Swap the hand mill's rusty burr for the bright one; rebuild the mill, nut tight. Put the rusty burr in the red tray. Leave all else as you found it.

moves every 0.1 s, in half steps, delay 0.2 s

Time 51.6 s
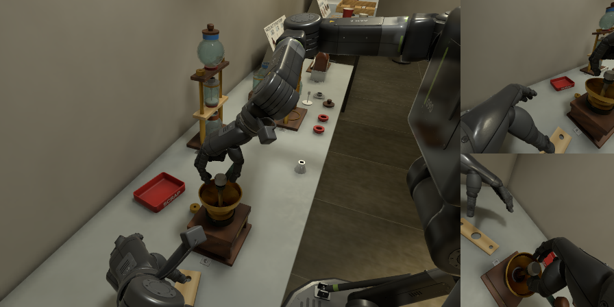C535 R498609379500600499401500515040t515519624i524575625m507574625r490541566l479539559e550549453 L471621334520583553580517443096t515512623i521394624m504394625r487393622l472396602e552597267

R504500503502614499500t500504500m500495500e475508400
R504500503502618499500t500504500i500494500m500494500e481506399
R503496501502610499500t500503500i500494500m500494500e486494408
R504498500502574499500t500503500i500494500m500494500e493490438
R504496503500530500500t500503501i500494500m500494500
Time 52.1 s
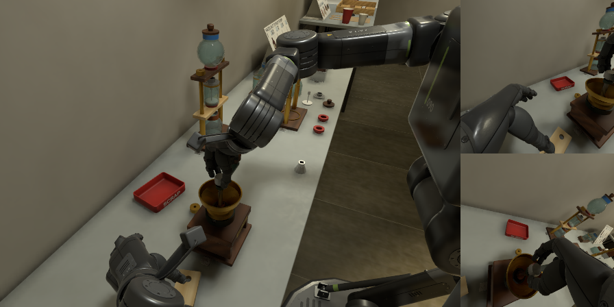C535 R498609379500600500463500593028t515524624i524567626m507567626r490541566l479539559e543553428 L471621334520583553580517443096t515512623i521394624m504394625r487393622l472396602e552597268

Rt500503500i500494500m500499499
R504498500500494500500t499500500i499498500m500497499
R504500498500458500500t500507498i499497499m499495498r500500499
R502500499500414500500t501514496i498494497m499492497r500500497l500500497e503470562
R503498501500392500500t501519494i498489496m499490496
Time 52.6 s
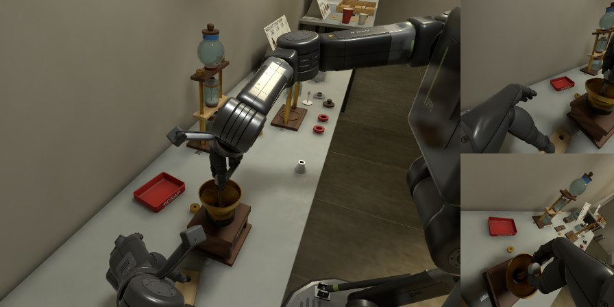C535 R498609379500600500484500599023t515525625i525562626m507565626r490541566l479539559e542552421 L471621334520583553580517443096t515512623i521394624m504394625r487393622l472396602e552597268

R504498503500388500500t501518495r500500497
R504498503499388498500r500500497l501501498
R504498503499386498500m500491497l501501498
R504498503500388500500r500500497l501501498
R504498503498388501500l500500498e537484580
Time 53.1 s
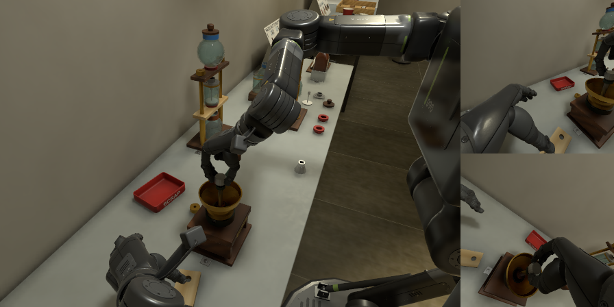C535 R498609378501600500408500539020t516528624i524562625m506563625r490541561l479540556e545545441 L471621333520583553580517443096t515512623i521394624m504394625r487393622l472396602e552597267

R504498503498398501500t500517495r500501497l500500498
R504498503499406498500
R502498504499416498500t499517495r500501498l500501498
R502498504497426499500
R501498506498434501500r499501498
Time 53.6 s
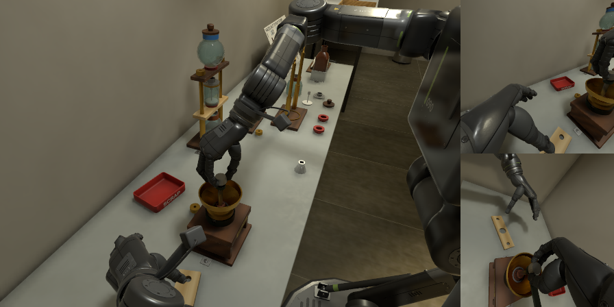C535 R499609378501600501414501448020t516528624i524562626m506563626r490541558l479541553e553541459 L471621334520583553580517443096t515512623i521394624m504394625r487393622l472396602e552597267

R500498504500436500500
R500498504500436500500
R500498504499432498500e495562487
R499498503499430498500e493582474
R500498504499418498500e487584453
